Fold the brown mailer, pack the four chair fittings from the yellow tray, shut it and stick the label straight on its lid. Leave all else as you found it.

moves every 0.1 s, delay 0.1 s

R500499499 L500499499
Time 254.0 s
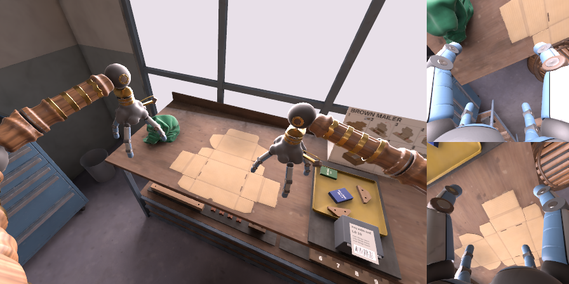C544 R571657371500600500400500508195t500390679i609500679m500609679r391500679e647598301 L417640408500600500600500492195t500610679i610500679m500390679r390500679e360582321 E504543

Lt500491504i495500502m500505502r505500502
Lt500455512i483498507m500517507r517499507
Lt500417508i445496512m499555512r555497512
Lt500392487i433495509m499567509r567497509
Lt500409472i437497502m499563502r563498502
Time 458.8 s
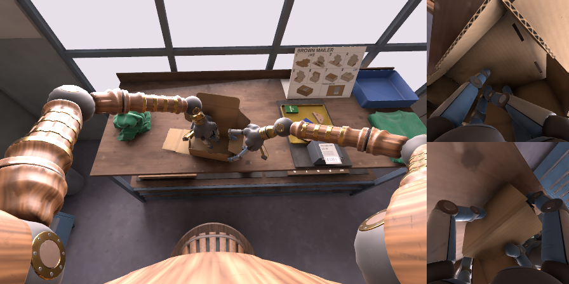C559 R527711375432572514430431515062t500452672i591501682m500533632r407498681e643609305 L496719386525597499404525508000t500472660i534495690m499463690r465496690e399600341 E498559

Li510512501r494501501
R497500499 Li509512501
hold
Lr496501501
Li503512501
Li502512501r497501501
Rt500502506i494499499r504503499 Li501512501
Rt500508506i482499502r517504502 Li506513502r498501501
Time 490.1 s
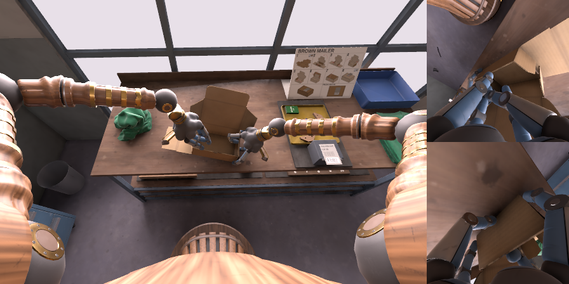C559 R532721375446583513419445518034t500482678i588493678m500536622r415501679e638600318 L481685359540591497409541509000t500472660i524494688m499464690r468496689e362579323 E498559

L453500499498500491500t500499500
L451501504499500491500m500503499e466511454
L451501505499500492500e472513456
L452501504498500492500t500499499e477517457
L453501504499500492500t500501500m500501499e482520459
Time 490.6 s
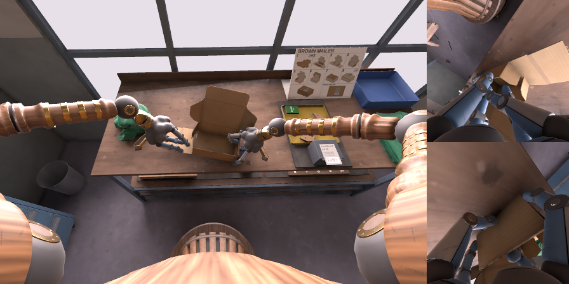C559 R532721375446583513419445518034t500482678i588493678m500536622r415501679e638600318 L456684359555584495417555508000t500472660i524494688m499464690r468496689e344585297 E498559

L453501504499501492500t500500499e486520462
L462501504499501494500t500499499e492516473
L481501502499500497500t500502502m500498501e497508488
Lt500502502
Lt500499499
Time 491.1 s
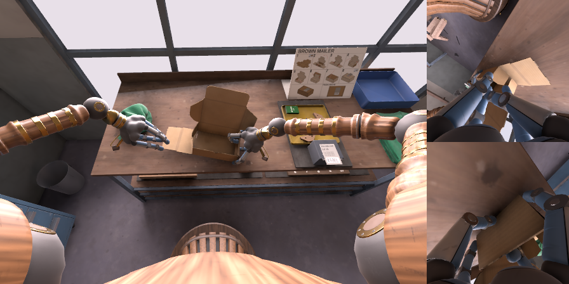C559 R533721376446583513418445518034t500482678i588493678m500536622r415501679e639600318 L438684361564577494424564507000t500472660i524495688m499462690r468496689e340592284 E498559

Lt500497498m500506499
hold
Lm500502500
L501500500t500499499m500503500
hold
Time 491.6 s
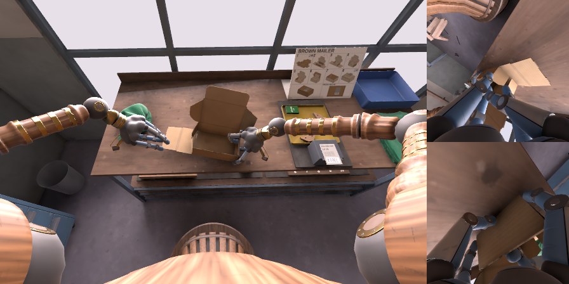C559 R532721375446583513419445518034t500482678i588493678m500536622r414501679e638600318 L438684361563577494423564507000t500471660i524495688m499462691r468496689e340592285 E498559

Lm500506499
Lt500498498m500505499
Lm500504499
Lt500498498
R498507498 Lm500504499
R499502497
R500498497 Lm500504499
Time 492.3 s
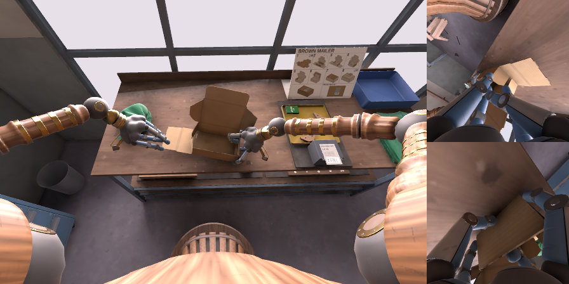C559 R532720375446583512419445518035t500481679i588493678m500536623r414501679e639599318 L438684361563577494423564507000t500472660i524495688m499463691r468496689e340591285 E498559

R501495497i499512501r501499500 Lt500499499
R502496497500500500500t500501500i498512502r503498499 L501499499
Rt500503499i497512502m501497503r505497499 Lm500503499
Rt500504498i495511501m500497500r507499499 Lm500502499
Ri493507500r508501500
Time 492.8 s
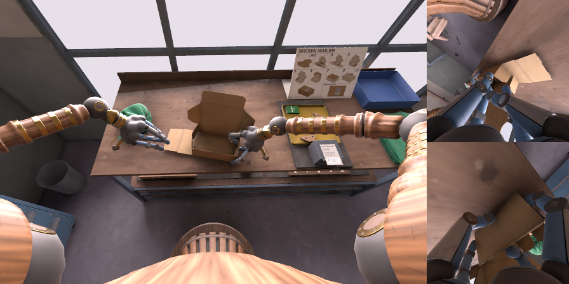C559 R533718374446584512418445518037t500478681i589503680m500535630r414498678e640598317 L439684360563577494423564507000t500472660i524495688m499464690r468496689e340591284 E498559

Rt500490500i504504501m500499500r495500501 Lm500501499
Rt500490498i508498500r491500500 Lm500505499
Rt500490498i511495499r488500499 Lm500506498
Rt500494500i511495498r489500499 Lt500499499m500507498
Rt500498502i508498499r492500499 Lm500505499
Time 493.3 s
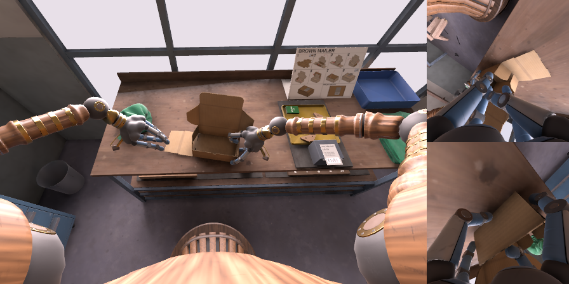C559 R533718374446583512418445518047t500468678i597504679m500534629r404498678e640598317 L439684360563577494423564507000t500472660i524495688m499466689r468496689e340591284 E498559

Ri506500500r494500500 Lm500502500
Rt500499504i505501500r494500500 Lt500500499
Rt500498504i505501499r495500500 Lm500505499
Ri506500499r494500499 Lm500505499
Rt500502497i506500499r494500499 Lt500498498m500501499
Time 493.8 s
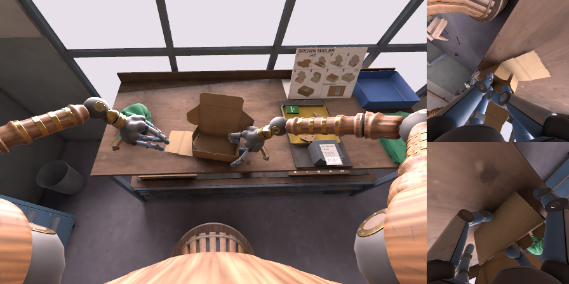C559 R533718374446584512418445518045t500470682i607504678m500534630r394498677e640598317 L439684360563577494423564507000t500473660i524495688m499467689r468496689e340591284 E498559

Rt500493500i505500499r494500499
Rt500493500i504500499r495500499
Rm500500501r496500499 Lm500502500
Rt500495501 Lt500504504m500501500
R509495497500500503500t500495500 Lm500502500
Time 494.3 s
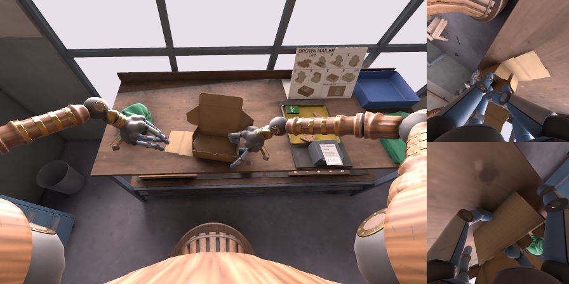C559 R533718374446583512419445518047t500468680i615504677m500534629r386498676e640598317 L439684360563577494423564507000t500472659i524495688m499466689r468496689e340591284 E498559

R525485493501501507500 Lt500503503m500504499
R539477490503502509500t500497500 Lt500496497m500503500
R544476488503501509500i501498500r499501500e534510441 Lt500497498
R543477486501500507500i501497499e528506446 L501499498t500498499m500502500
R539475483r500502500e523495457 Lt500496497m500502500
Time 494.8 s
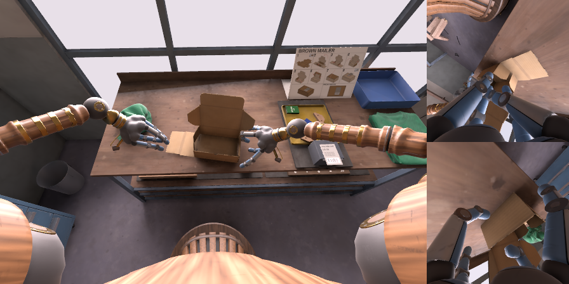C559 R547710370438577516425436518052t500462680i615504677m500534630r385498676e653599297 L439684360563577494423564507000t500474662i524495688m499466689r468496689e339591284 E498559

R529471479499500498500i500498499e520481470 Lt500497498
R514466473498500492500e516472482 Lt500496497
R500462471497499488500e511468495 Lm500502500
R488460474497499487500e504462513 Lt500498498
R478461477496500488500r499500500 Lm500503499
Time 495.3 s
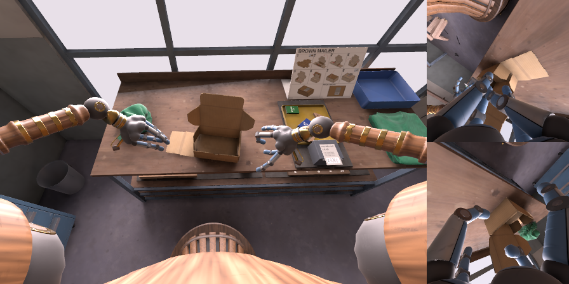C559 R558691357446583514419444519053t500462680i615500676m500534630r385500676e663583284 L438684361563577494423564507000t500473661i524495688m499464690r468496689e339592284 E498559

R472462480496500489500
R476470485498500491500
R488485492 Lm500502500
R497496496499499499500
Lm500502500
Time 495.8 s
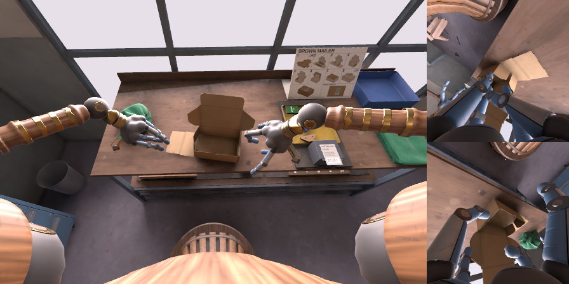C559 R549677349459591511412458522053t500462680i616500676m500534630r384500676e661573294 L439684360563577494423564507000t500473661i524495688m499464690r468496689e340592284 E498559

Lm500504499
Lt500499499i507500501m500505498r501500499
Lt500503502i502502495m500508491r507501492
Lt500516511i502504476m501508473r505503475
Lt500522515i503505453m501504452r501503453
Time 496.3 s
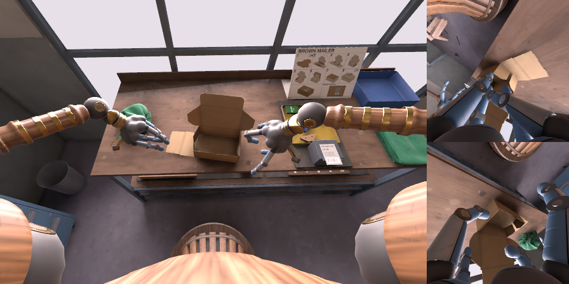C559 R549677349459591510412458521053t500462680i616500676m500534630r384500676e661573294 L438684360563577494423564507000t500474662i522496686m499470685r474497685e340592284 E498559

Lt500518513i513504454m501496451r490503453
Lt500514509m501502463r487501470
Lt500510505m500495485
Li506500497m500495496r495500497
Lt500506503i503500496
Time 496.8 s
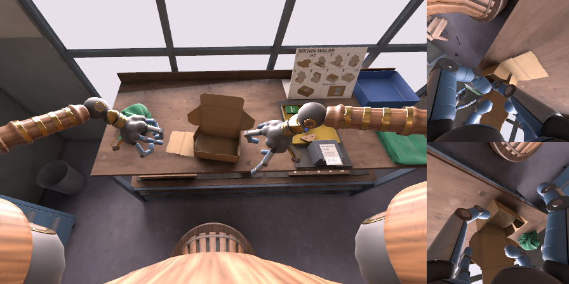C559 R549677349459591510412458521053t500462680i616500676m500534630r384500676e661573294 L438684360563577494423564507009t500497677i532500636m500468633r467500633e340592284 E498559

Rt500503500i497500502m500499503r504500502
Rt500518500i479501510m500496522r518501508
Rt500540495i452503515m500492544r546502515 Lt500499500
Rt500556483i430504512m499499551r569503513
Rt500550478i436504505m499501535r567503506
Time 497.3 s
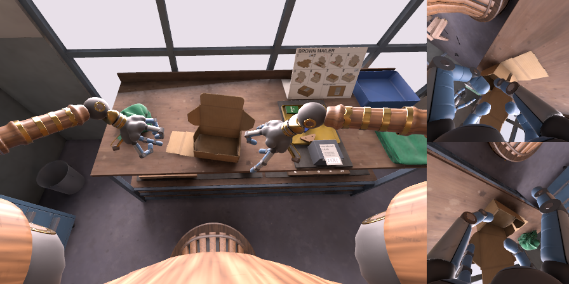C559 R549677349459591510412458521021t500490679i586502688m500531665r411501687e661573294 L438684360563577494423564507016t500500679i534500632m500465632r466500632e340592284 E498559

Rt500526485m500500514r542502500 Lm500501500
Rt500507495
Rt500504497i492500499m500498500r508500499
Rt500503498m500498500
R490501501500500499500t500505496m500498500 L497504505501497499500
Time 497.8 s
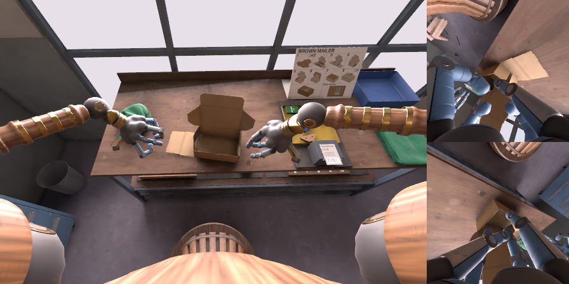C559 R549677349459591510412458521000t500526662i533505690m499534689r465504690e661573294 L438684360563577494423564507014t500500679i534500632m500466632r466500632e340592284 E498559

R469505506500499496500t500502498m500498500 L490515517501491498500
R453509510499497494500t500503497e463515557 L487518521500490498500
R447510511498497493500e455515561 L492511512500494499500
R447509511499498493500e451514557 L497503503
R449508509500498494500e447513552
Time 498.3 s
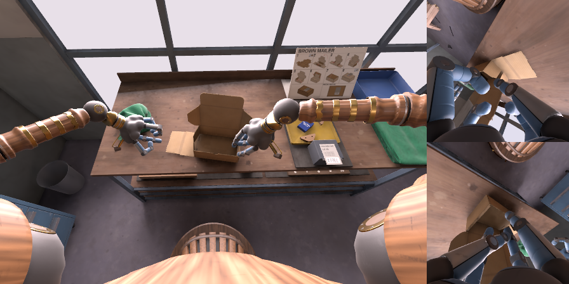C559 R529682354467594506408466519000t500527661i532505690m499536690r467504690e642580320 L435690367566575501425566499014t500500679i534500632m500466632r466500632e341597282 E498559

R450507508500497494500e445509548
R450507509499497494500e442508544
R450508510499498494500e440508539
R450507512500500494500e438508534
R450506513500500494500e437507529
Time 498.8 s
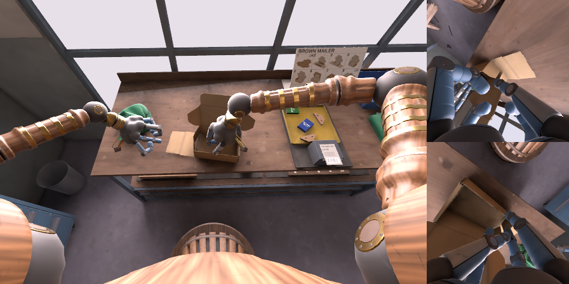C559 R501686360478598503404478515000t500527661i532505690m499536690r468504690e610585344 L435690367565576501424565499014t500500679i534500632m500466632r466500632e341597282 E498559

R450506512500500494500e437506524
R450506512500500494500e435505520 L498503505500497499500
R451507513500500495500e435505515 L491514517500492498500
R457513513500500495500e440508509 L486522526501487498500
R469527513500500496500e450515503 L485525529501486498500
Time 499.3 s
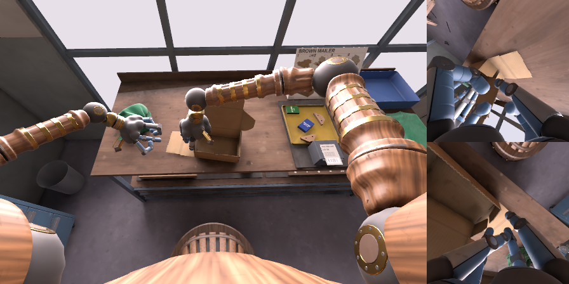C559 R473691368490600501402490515000t500527661i532505690m499536690r468504690e575588354 L432695373567574507426567493014t500500679i534500632m500466632r466500632e343602281 E498559

R482539512501500497500t500502498 L489528528501487498500
R496546512 L495532524501490498500e516527508
R504543508501500500500 L502535520501493499500e519526512
R506529504t500502498 L509538515e523527515
R505517501t500501499 L509532509e520522513
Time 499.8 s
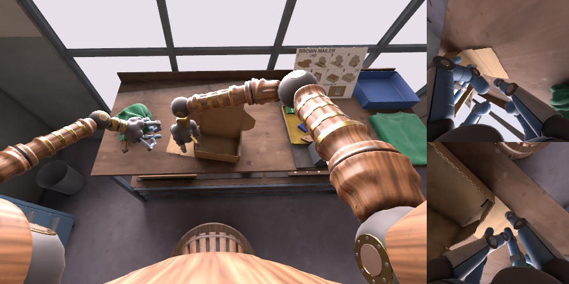C559 R467712374495600500401495515000t500527661i532505690m499536690r468504690e563599351 L429712387567571519431570480014t500500679i534500632m500466632r466500632e353617285 E498559

R504513499 L505516503
R504514499t500501499
R503514499t500501499
R503511499
Rt500501499
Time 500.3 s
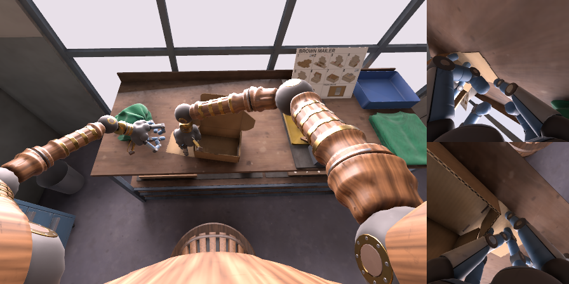C559 R468719374495600501401495515000t500526662i532505690m499535690r468503690e563603350 L430719389567572520431570480014t500500679i534500632m500466632r466500632e354619287 E498559

hold
Rt500504496
hold
Rt500505496r500499500
hold
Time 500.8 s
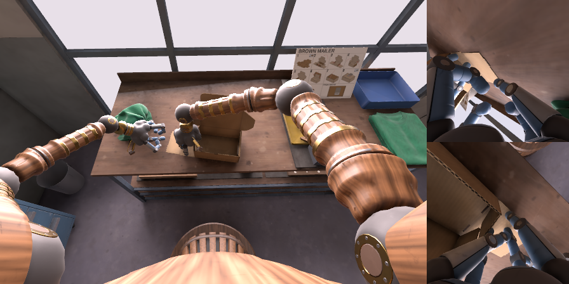C559 R468719375494600501401494515000t500527661i532505690m499535690r468504690e563603350 L430719389567572520431570480014t500500679i534500632m500466632r466500632e355619288 E498559

Rt500501499 L502498499
Rt500501499 L502497500
L501498500
Rt500502497
Rm500497499
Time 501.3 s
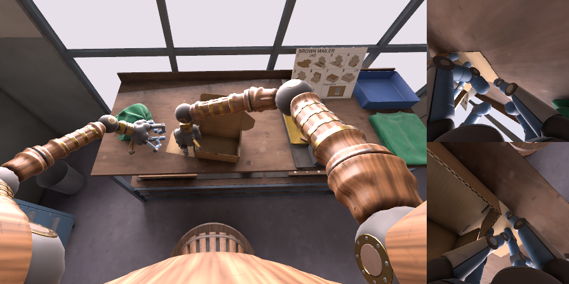C559 R468719375494600501401494515000t500527661i532505690m499536690r468504690e563603350 L431718389567572520431570480014t500500679i534500632m500466632r466500632e354619288 E498559

Rt500502498i499500499
Rt500505495 L501503501
Rm500499500 L502508502
Rt500504496i497500499 L503509501
Rt500503497 L502507500
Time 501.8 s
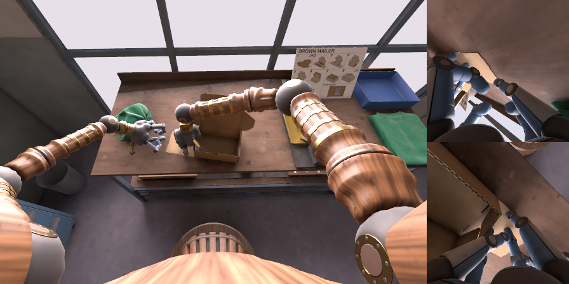C559 R468719375494600501401494515000t500528659i533505689m499536690r468504690e563603350 L431721390567572520431570480014t500500679i534500632m500466632r466500632e356621288 E498559

Rt500502498i496500499m500498500 L501504500
Rm500498499r499499500 L501502500
Rm500497499 L501502500
hold
Ri496500499m500499500 L504500499
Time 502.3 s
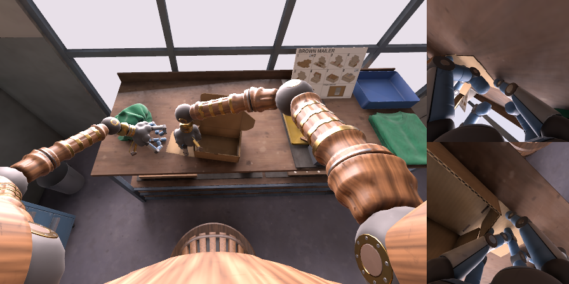C559 R468719375494600501401494515000t500528659i533505689m499536690r468504689e563603350 L431723390567572520431570480014t500500679i534500632m500466632r466500632e357623288 E498559

Ri495500500m500499500 L507499498
L510499498
Ri496500500 L512499498
Rt500503498i499500500 L512499498e502498505
L510500498
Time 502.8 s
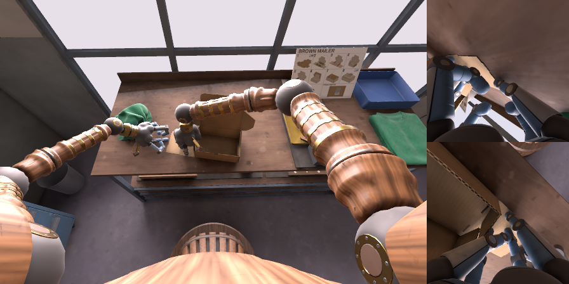C559 R468719375494600501401494515000t500528659i531505690m499537690r468504689e563603350 L435723390567572520431570480014t500500679i534500632m500466632r466500632e357622289 E498559

Rt500501499r500499500 L508500498
Rt500501499i501501500
hold
Ri499502499
Ri500502500
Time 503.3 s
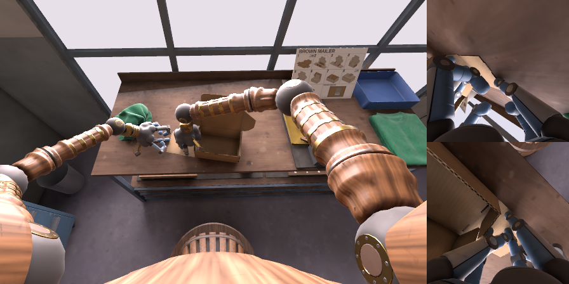C559 R468719375495600501401495515000t500529660i532504690m499537690r468502689e563603350 L436723390566572520431569480015t500501679i534500632m500466632r466500632e358622290 E498559

Ri500502499r500501500 Lt500499499
R502509499i498502499 L503500498
R501511500i500502499 L498501498
R501512500i498502499 L495501499t500498499
Ri497502499 L493501500
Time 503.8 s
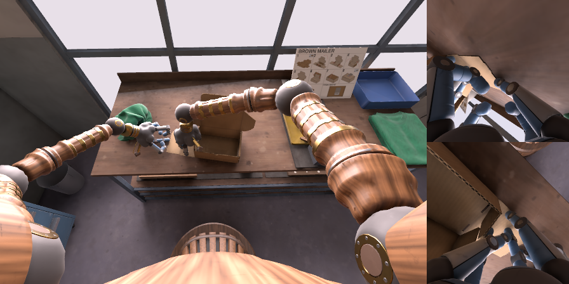C559 R468719375494600501401494515000t500529660i534505690m499537690r469503689e562604350 L435723389567572520431569480014t500500678i534500632m500466632r466500632e357623289 E498559

Ri496502499r499501501 L497501500t500500501
Ri495502499 L504501499
L509500499
Ri494503499r497502501 L511500499t500497498
L508500499t500496497
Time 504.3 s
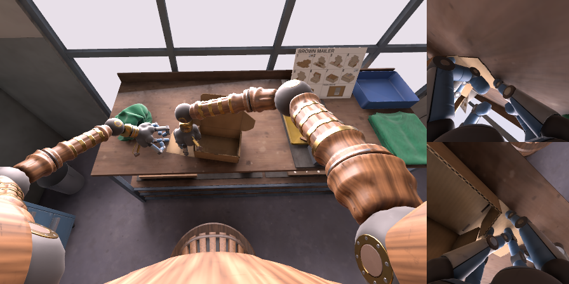C559 R468719376495600501401495515000t500529660i534504690m499537690r470502690e562604351 L436724390567572520431570480013t500499679i534500632m500466632r466500632e358623289 E498559

Lt500498498e502499504
Rr496504500 L507500498t500502500
Ri495505498
Rr495505500 Lt500502501
L507499498500500502500t500501500
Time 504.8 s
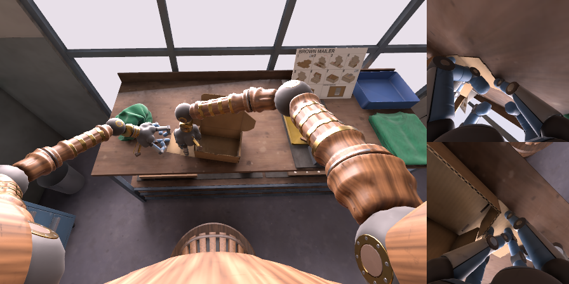C559 R468719375495600499401495515000t500529660i532504690m499537690r471502689e563604350 L436724390566572520431569480015t500501678i534500632m500466632r466500632e358622290 E498559

L508497498500500506500t500499500
Ri494505499r493504500 L509494498501500508500t500499500
Ri493505498r493504500 L509491498501501509500t500499500
Rr492504500 L509490498501501510500t500496498e496465526
Ri494505498r492504500 L508490498501500510500t500493496e499463528
